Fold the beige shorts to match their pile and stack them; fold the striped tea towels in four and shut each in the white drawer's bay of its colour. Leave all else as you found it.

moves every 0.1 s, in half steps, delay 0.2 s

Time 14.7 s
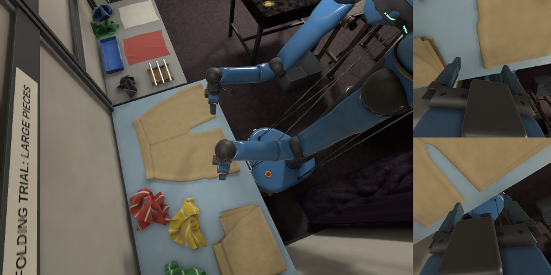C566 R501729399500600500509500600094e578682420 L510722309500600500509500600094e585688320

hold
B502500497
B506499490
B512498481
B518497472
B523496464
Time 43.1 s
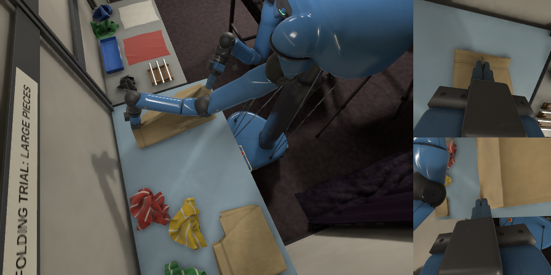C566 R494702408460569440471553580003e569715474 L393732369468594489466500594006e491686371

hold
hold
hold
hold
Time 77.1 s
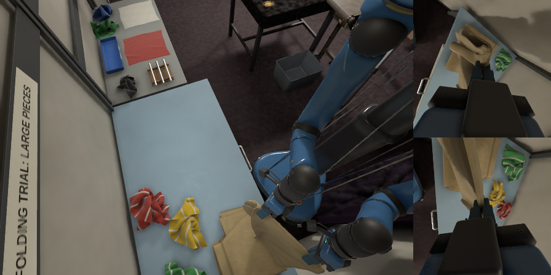C566 R540684258467589468437453438010e591677335 L573684225467588467437453437008e651681268

hold
hold
hold
hold
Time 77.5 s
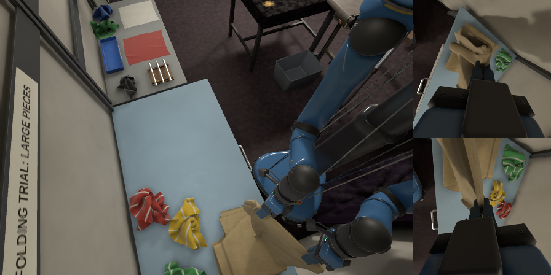C566 R540684258467589467437453438010e591677335 L573684225467589467437453437008e651681268

hold
hold
hold
hold
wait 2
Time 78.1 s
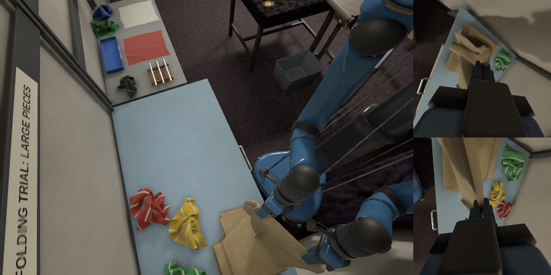C566 R540684258467589467437453438010e591677335 L573684225467589467437453437008e651681268

R496498497500502500500 L494498497500502500500
R491498496500504500500 L485498492500504500500
R482498492498508501500 L474498485498508501500
R474498489498510501500 L461498478498510501500
R467498486499512503500 L451498472499512503500
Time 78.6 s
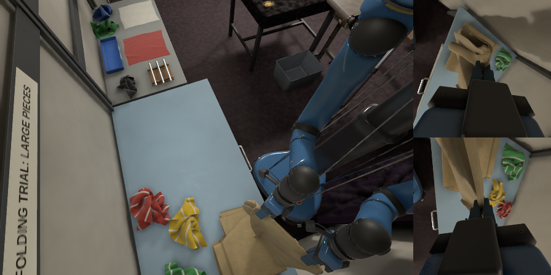C566 R539684257466589468436454439010e591676334 L571684224467589468436454438008e650680267

R461498482497514504500 L444498469497514504500
R458498482497516504500 L442498468497516504500
R458498482497516504500 L440496469497516504500
R458498482497514504500 L440496469497514504500
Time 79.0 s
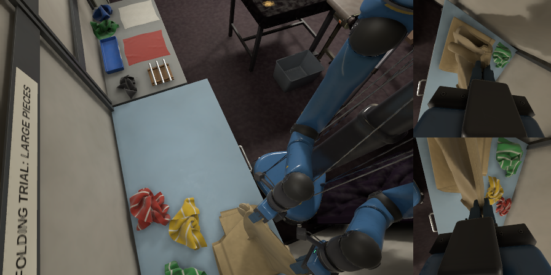C566 R532684254462588470431452445010e588675331 L561684218463588470431452445008e642678263

R458498482497512504500 L440496469497514506500
R458498482497512504500 L438496470497514506500
R456496481496512505500 L438498470497512504500
R456498481496512505500 L438498470497512504500
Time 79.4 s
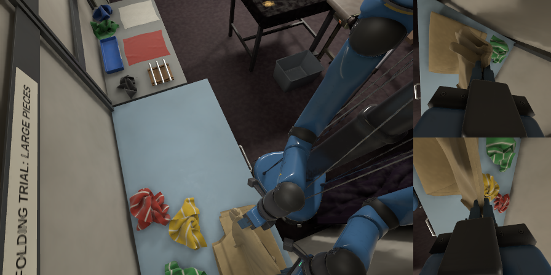C566 R523684249457586473427450454010e584671326 L547684210457586473427450454008e634674257

R456500481498512505500 L439498472497512506500
R456502481498512505500 L440502473497512506500
R456504483498510505500 L440504473497510506500
R456508483498508505500 L444506476498508505500
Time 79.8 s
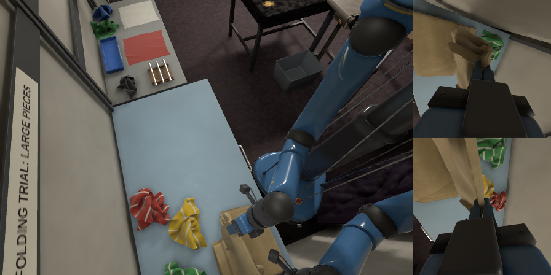C566 R513684245452585476424447462010e580667321 L533684203453585476424447462008e625668252

R459508483497508504500 L447508478498508505500
R465508485497508504500 L453508480497508504500
R468508488497506504500 L458508482497506504500
R474506489497504504500 L467506486498506505500
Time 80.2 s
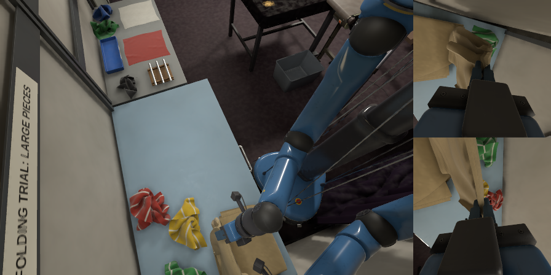C566 R503686240448583478424444468010e575663316 L521686198448583479424444468008e618662247

R480504493499504503500 L474504489
R486502496 L483502493497502504500
R492500498499502503500 L491500496
R497500499
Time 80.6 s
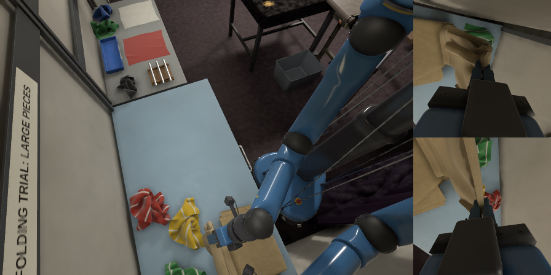C566 R497688237446581480424442472010e572660314 L513688194446582480424442471008e613657244

L500496500
hold
hold
R501498502
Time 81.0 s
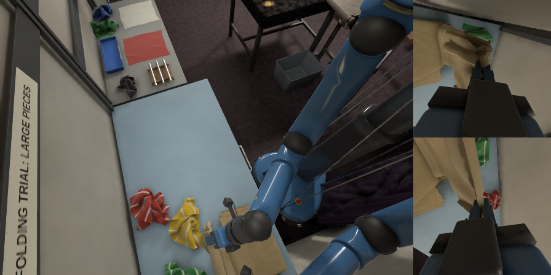C566 R495689237445581480424441473010e572659313 L511689193445581480424441472008e612656244

hold
R503496501 L502496499
hold
hold
R501498502
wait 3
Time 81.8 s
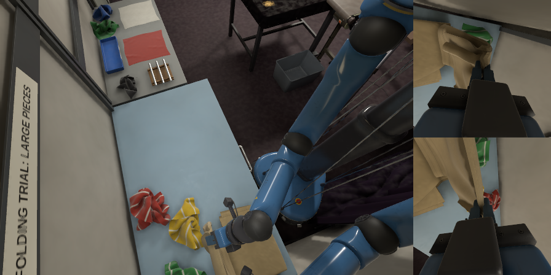C566 R495688237445581480424441473010e572659313 L511688193445581480424441472008e612656244

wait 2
R498492501 L500492500500502500500
R497486499 L499484498
R496480497 L496480497
R495480498 L495480496
R495480498 L496482497
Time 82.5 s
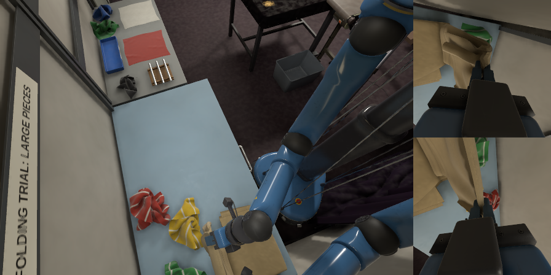C566 R495687237445581480424441473010e572659313 L511686193445581480424441473008e612656243

R497484499502500499500 L496484497
R498490501 L499488498
hold
hold
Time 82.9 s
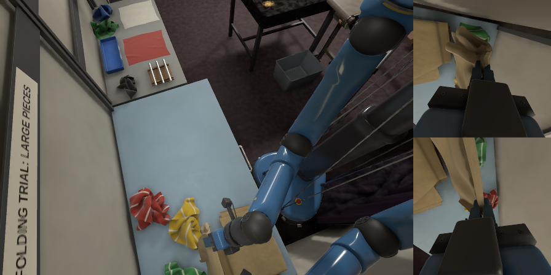C566 R494683236445581480424442472010e570657311 L510683192445581480424441473008e610654242

hold
hold
hold
hold
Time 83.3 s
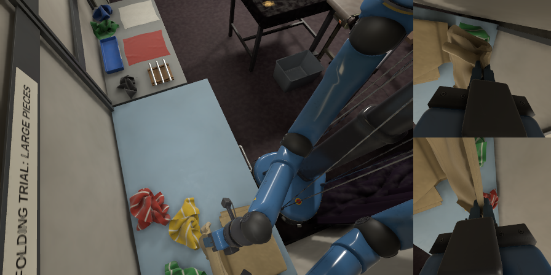C566 R494683236445581480424442472010e570657311 L510683192445581480424441473008e610654242

hold
hold
hold
hold
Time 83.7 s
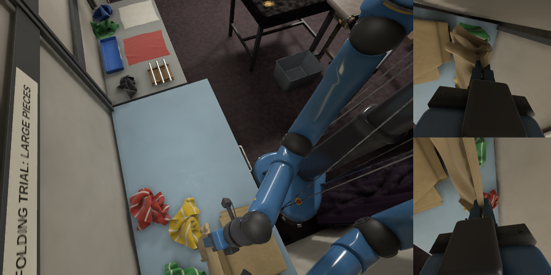C566 R494683236445581480424442472010e570657311 L510683192445581480424441473008e610654242

hold
hold
hold
hold
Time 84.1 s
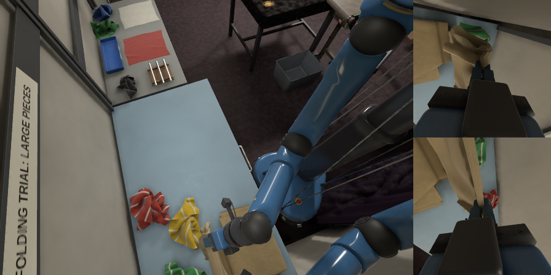C566 R494683236445581480424442472010e570657311 L510683192445581480424441473008e610654242

hold
hold
hold
hold
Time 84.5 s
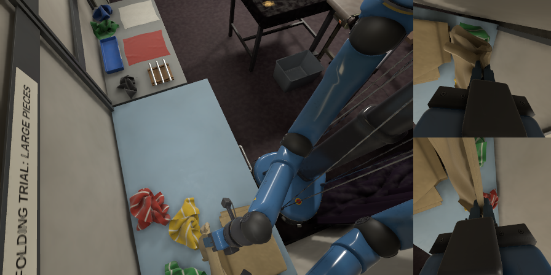C566 R494683236445581480424442472010e570657311 L510683192445581480424441473008e610654242

hold
hold
hold
hold
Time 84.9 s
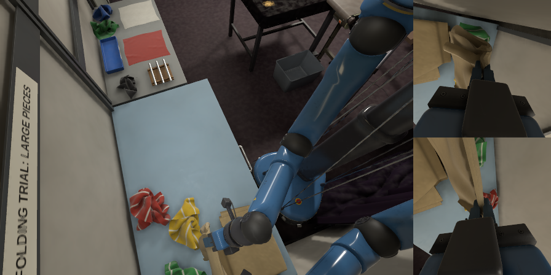C566 R494683236445581480424442472010e570657311 L510683192445581480424441473008e610654242

hold
hold
hold
hold
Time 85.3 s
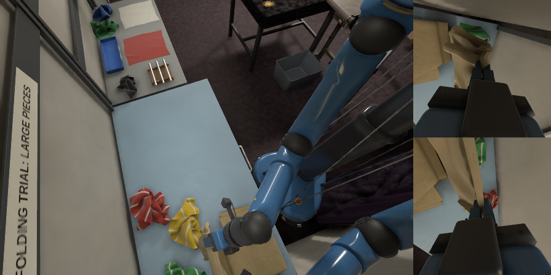C566 R494683236445581480424442472010e570657311 L510683192445581480424441473008e610654242

hold
hold
hold
hold
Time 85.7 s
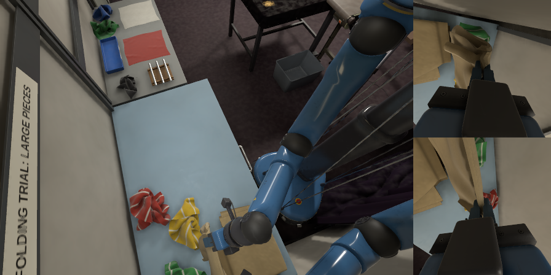C566 R494683236445581480424442472010e570657311 L510683192445581480424441473008e610654242

hold
hold
hold
hold
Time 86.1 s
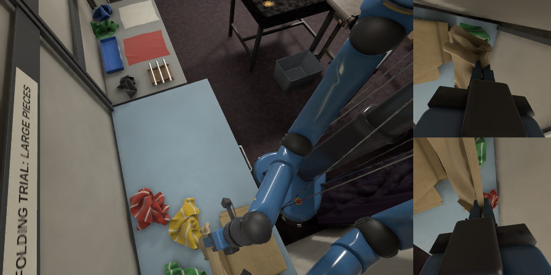C566 R494683236445581480424442472010e570657311 L510683192445581480424441473008e610654242

hold
hold
hold
hold
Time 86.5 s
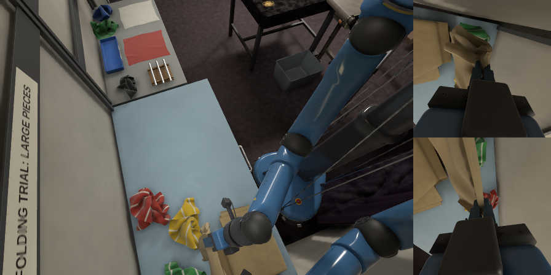C566 R494683236445581480424442472010e570657311 L510683192445581480424441473008e610654242

hold
hold
R501502502 L500502500
R503506501 L500506500
R503514501499500503500 L503512501
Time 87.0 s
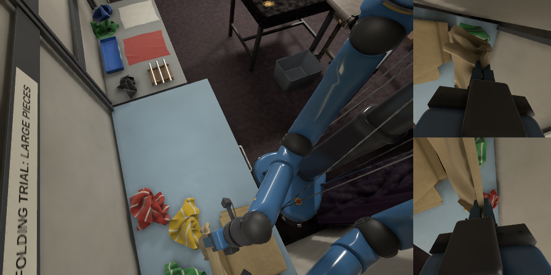C566 R494683236445581480424442472010e570657311 L510683192445581480424441473008e610654242

R503520501 L505518502
R508524502 L508524502499500503500
R515524506499500503500 L512526505
R524526510 L523528508497500504500
